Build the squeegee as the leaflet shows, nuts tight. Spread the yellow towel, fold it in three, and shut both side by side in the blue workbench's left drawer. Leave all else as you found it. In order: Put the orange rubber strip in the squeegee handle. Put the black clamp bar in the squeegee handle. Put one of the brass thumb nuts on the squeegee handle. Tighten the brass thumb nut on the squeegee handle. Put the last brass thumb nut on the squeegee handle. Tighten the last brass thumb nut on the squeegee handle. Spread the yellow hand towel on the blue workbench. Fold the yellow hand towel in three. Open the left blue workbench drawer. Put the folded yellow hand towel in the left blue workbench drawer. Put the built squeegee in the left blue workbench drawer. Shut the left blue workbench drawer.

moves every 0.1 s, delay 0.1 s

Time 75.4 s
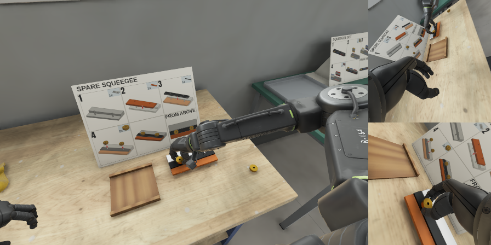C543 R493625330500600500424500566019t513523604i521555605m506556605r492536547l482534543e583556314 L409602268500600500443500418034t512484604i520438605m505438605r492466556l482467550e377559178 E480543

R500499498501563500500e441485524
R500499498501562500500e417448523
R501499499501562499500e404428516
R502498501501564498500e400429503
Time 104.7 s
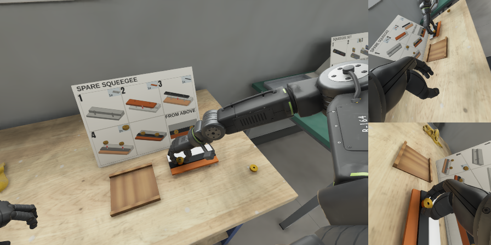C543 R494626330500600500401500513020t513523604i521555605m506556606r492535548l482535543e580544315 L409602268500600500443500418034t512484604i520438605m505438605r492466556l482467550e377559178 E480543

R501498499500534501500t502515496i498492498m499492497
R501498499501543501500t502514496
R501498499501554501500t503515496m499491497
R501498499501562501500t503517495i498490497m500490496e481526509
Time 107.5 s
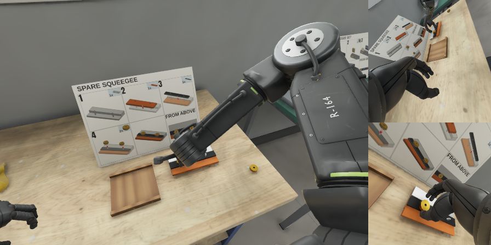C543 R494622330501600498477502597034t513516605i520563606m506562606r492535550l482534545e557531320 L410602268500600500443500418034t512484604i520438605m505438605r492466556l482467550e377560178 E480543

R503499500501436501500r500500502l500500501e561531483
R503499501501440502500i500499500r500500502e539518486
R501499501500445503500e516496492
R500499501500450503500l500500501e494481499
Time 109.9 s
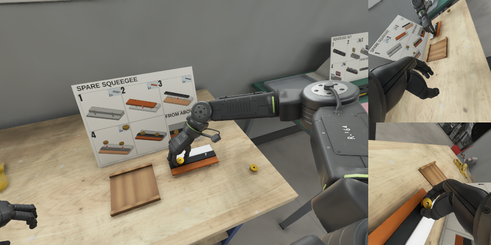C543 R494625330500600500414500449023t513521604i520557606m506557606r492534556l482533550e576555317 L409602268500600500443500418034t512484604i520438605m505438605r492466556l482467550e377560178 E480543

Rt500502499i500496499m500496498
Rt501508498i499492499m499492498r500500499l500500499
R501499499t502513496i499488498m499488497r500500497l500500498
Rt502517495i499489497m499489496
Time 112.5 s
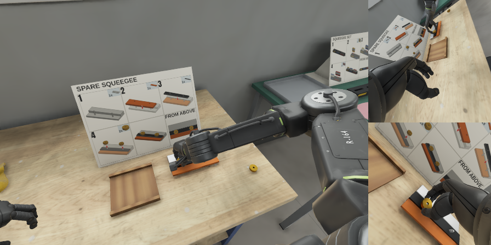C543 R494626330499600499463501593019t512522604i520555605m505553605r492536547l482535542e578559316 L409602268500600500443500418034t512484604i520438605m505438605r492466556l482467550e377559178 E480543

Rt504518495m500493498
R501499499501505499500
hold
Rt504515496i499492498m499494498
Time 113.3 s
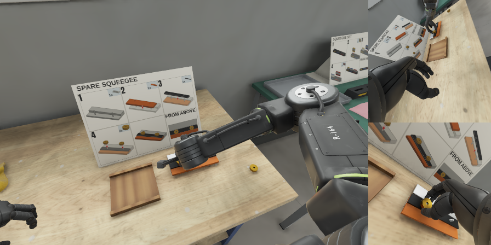C543 R494626330500600500482500598020t513522604i520555606m505554606r492536547l482535542e570558319 L409602268500600500443500418034t512484604i520438605m505438605r492466556l482467550e377560178 E480543

R501497499500487500500t500499500i500501500m500501500e505484497
R501494499500476500500t500498500i500502500m500502500
R501491500499459500500t500498500i500502500m500503500
R501490499499444500500t500494499i500506499m500508499r500500501l500500501
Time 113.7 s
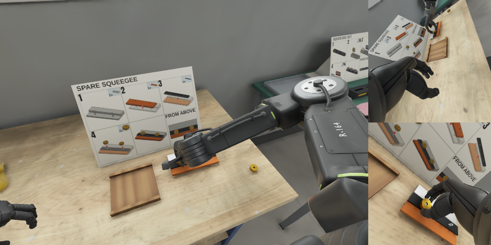C543 R494625330500600500465500594024t513520605i520558606m506556606r492536547l482535542e572554319 L409602268500600500443500418034t512484604i520438605m505438605r492466556l482467550e377560178 E480543

R502491499499433500500t500496500m500508499r500497503l500498504
R502492499500432501500i500503500m500505500r500498505l500499503e516467489
R501493500500441503500m500501500r500499503l501499505
R500494502501452503500r500500502e489464500
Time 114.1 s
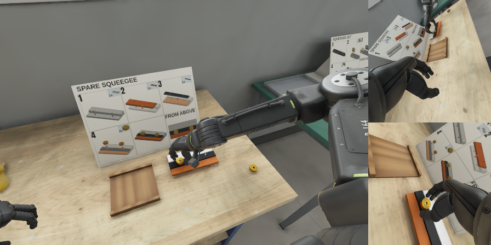C543 R494623329503600499412503547035t513516604i520563605m506564606r492534551l482534546e581547315 L409602268500600500443500418034t512484604i520438605m505438605r492466556l482467550e377560178 E480543

R499495504501460503500r500500502l500499503e491487502
R499499504501459501500l500499502e502519502
R500503502500451501500r500500502l500500501e503542504
R501506499499441501500r500500502l500500501
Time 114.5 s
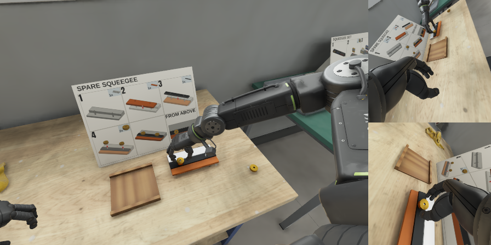C543 R494622330502600501400502500034t513516605i520562606m506563605r492534553l482533549e580541315 L409602268500600500443500418034t512484604i520438605m505438605r492466556l482467550e377559178 E480543

R501507498498434502500
R499507498498437503500r500500502
R498505498499455503500e472516511
R499502498
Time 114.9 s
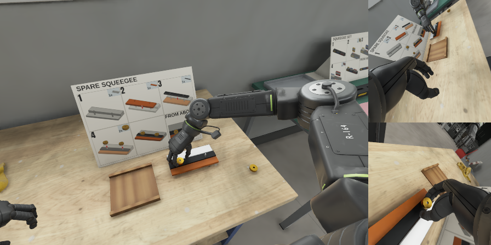C543 R494625330501600500423501436035t513516605i520563606m506563605r492534555l482533550e575555318 L409602268500600500443500418034t512484604i520438605m505438605r492466556l482467550e377559178 E480543

hold
hold
hold
R500500500t500501500i500497500m500499500
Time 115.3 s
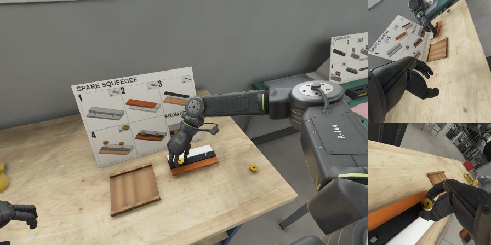C543 R494625330499600500432500427034t513516605i520563606m506563605r492534556l482533550e571556319 L409602268500600500443500418034t512484604i520438605m505438605r492466556l482467550e377560178 E480543

R500500500500500499500t500505500i500493500m500495500
R500500500
Rt500505500i500493500m500495500
Rt500504500i499498499m500495500
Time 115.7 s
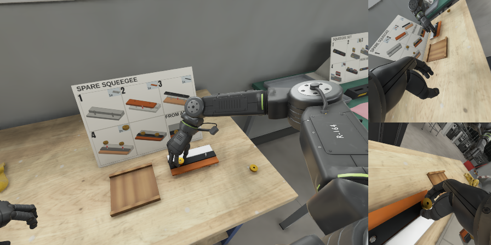C543 R494625330500600500432500427026t513520605i521558606m506559605r492534556l482533550e570556319 L409602268500600500443500418034t512484604i520438605m505438605r492466556l482467550e377559178 E480543

Rt500504500m500495500
R501501500t499505500m500499500
R501502500t500511497i499490498m499494498r500500499
R501504500t502520493i498485496m499490495r500500497l501500498
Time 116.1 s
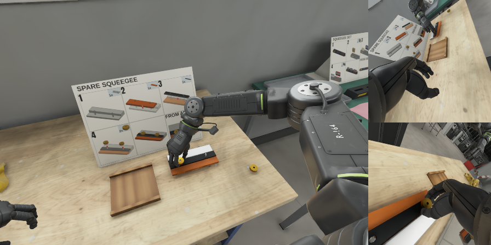C543 R494625330500600500432500427022t513522605i520558605m506557606r492534556l482533550e570556320 L409602268500600500443500418034t512484604i520438605m505438605r492466556l482467550e377560178 E480543

R501505499500501500500t503521492i498484496m499488495
R502505499500505501500t503524491i498484495m499488495
R502504499500512501500t504526489i498483494m500488495r500500498l501500498
R502503499500524501500t505530487i497482494m500487495r500500498
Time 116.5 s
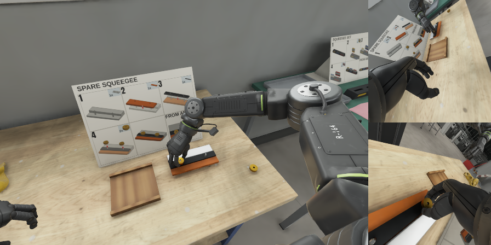C543 R494626330500600500430500428018t511524604i521555605m505555604r492534553l482533548e570557320 L409602268500600500443500418034t512484604i520438605m505438605r492466556l482467550e377560179 E480543

R502503499500534500500r500500498l500500498
R502503499500541500500m499487494r500500498l500500498e523489491
R502503498499543501500r500500498
R502503499499540501500
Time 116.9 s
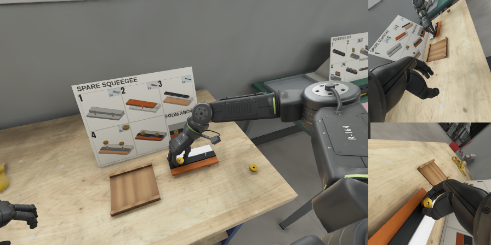C543 R494626330500600500412500453018t511524604i520555606m506555605r492533551l482533546e576555317 L409602268500600500443500418034t512484604i520438605m505438605r492466556l482467550e377560179 E480543

R502503499500536501500t507529487i497482493r500501498l500501498
R502503499500531500500e504486497
R502503499500528500500e505491497
R501503499500525500500
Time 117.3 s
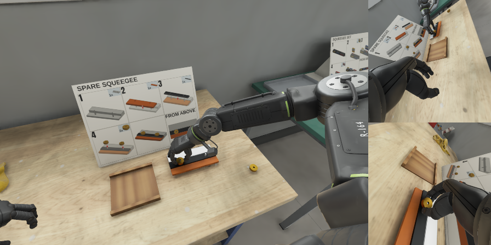C543 R494626331500600500400500498018t512524604i520555605m505554604r492534548l482534544e581549315 L409602268500600500443500418034t512484604i520438605m505438605r492466556l482467550e377559179 E480543

R501503499500524500500m500488495r499501499l500501499e507506497
R501503500500525501500
R502503500500527501500
R502503500500532501500
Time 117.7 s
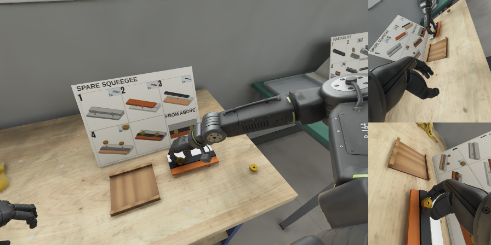C543 R494626330500600500403500525018t512524604i520555605m506554604r491535547l482535543e583549314 L409602268500600500443500418034t512484604i520438605m505438605r492466556l482467550e377559179 E480543

R501503499500536500500
R501503499500541500500e498522501
R501503499500544501500
R501503499501546501500e482515509
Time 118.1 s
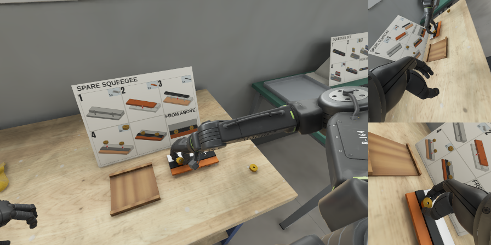C543 R494626330500600500421500561018t512524604i520555605m506554604r491535547l482535543e584556313 L409602268500600500443500418034t512484604i520438605m505438605r492466556l482467550e377560179 E480543

R501503499501546500500
R501503499500546500500e466506515
R501503499500544500500e461496517
R501503499500532500500
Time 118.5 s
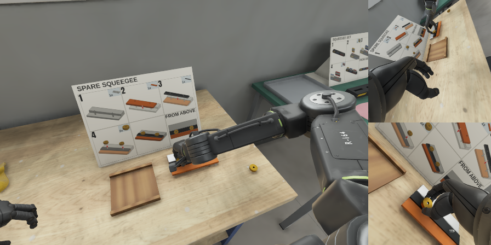C543 R494626330500600500455500589018t512524604i520555605m506554604r491535547l482535543e578560317 L409602268500600500443500418034t512484604i520438605m505438605r492466556l482467550e377559179 E480543

hold
hold
R502503500500503499500
Rt508530487r500501499
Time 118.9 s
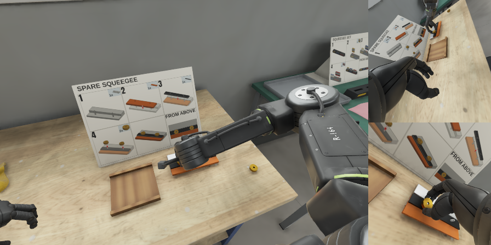C543 R494626330499600500481500598018t511524604i520555605m506555604r491535547l482535543e571559320 L409602268500600500443500418034t512484604i520438605m505438605r492466556l482467550e377559179 E480543

hold
hold
R501503500500491500500t507523492i498486496m499491497e502489500
R501503500500483500500t502508498i499495499m500497499e508482499
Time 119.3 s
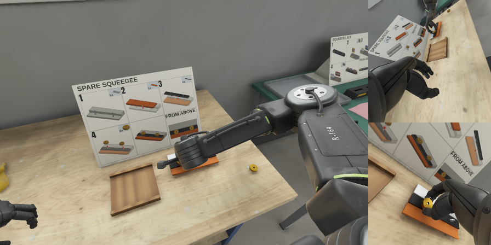C543 R494626330500600500481500598018t511524604i520555605m506554604r491536547l482535543e570558320 L409602268500600500443500418034t512484604i520438605m505438605r492466556l482467550e377559179 E480543

R502502500500483500500t500499500i500501500m500501500
R502500500t499499500i500501500
R501498499t499499500i500502500m500503500
R500495499t499499500i500502500m500503500
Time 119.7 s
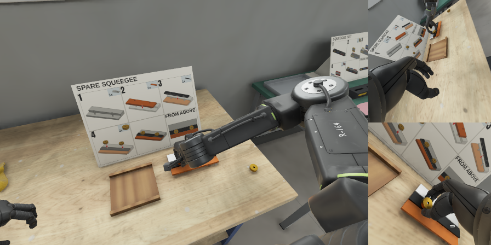C543 R494626330500600500466500594022t511521604i520557605m506555604r491536547l482535543e572553319 L409602268500600500443500418034t512484604i520438605m505438605r492466556l482467550e377559178 E480543

Rt500495500i500506500m500506501r500499501l500500501
Rt501494500i500505500r500499503l500499503
R501499499t501495500m500504501l500498505
Rt501498500r500499506l500499503
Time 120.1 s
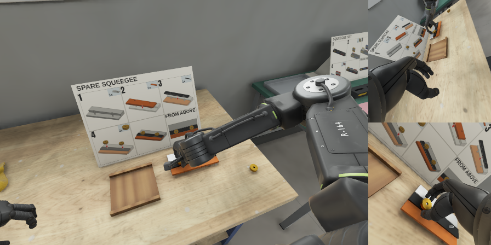C543 R494625330500600501465500594032t511516604i520562605m506561605r491535549l482534544e572553319 L409602268500600500443500418034t512484604i520438605m505438605r492466556l482467550e377559178 E480543

Rt501500500r500499504
Rl501500501
R502500498t501506500i500494500m500495500r500500503l501499503
R502499497t500505500
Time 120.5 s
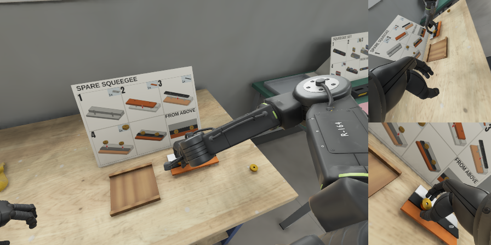C543 R494625330500600500465500594034t512516604i520562605m506562605r491534553l482533547e572553319 L409602268500600500443500418034t512484604i520438605m505438605r492466556l482467550e377559178 E480543

R502499497t500505500i500494500m500495500
R502499498t500504500i500496500m500495500
Rt500504500i500499499m500495500
Rt500504500m500500499
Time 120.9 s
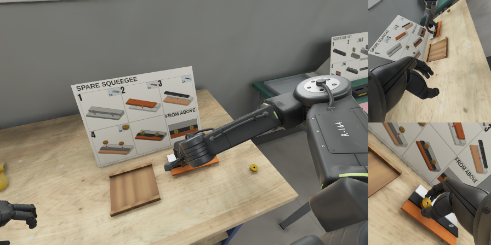C543 R494625329500600500465500594023t513522604i520557606m506556606r492534555l482532549e573553318 L409602268500600500443500418034t512484604i520438605m505438605r492466556l482467550e377559178 E480543

R501500498t500501500i499497499m500498499
R501502499t501511497i499490498m499493497r500500499
R501503499t502522492i498484496m499486495r500500497l500501498
R501505499t503530487i497481494m499483493l501500498
R502505499500503500500i497482494m499485493
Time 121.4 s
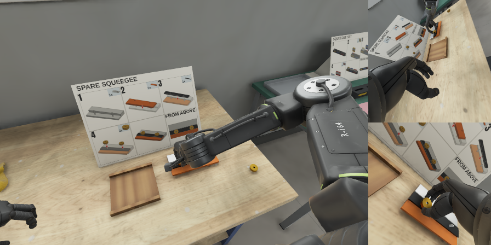C543 R494625329500600501465499594018t512524604i521556605m505554605r492534554l482533549e573553319 L409602268500600500443500418034t512484604i520438605m505438605r492466556l482467550e377559178 E480543

R502504499500508500500t504529487i497482494r500500498l501501498
R502504499500517500500r500500498l501500498e484500506
R503504499500526500500r500500498l500500498e470490509 Le500499501
R502504499500533500500e455474512
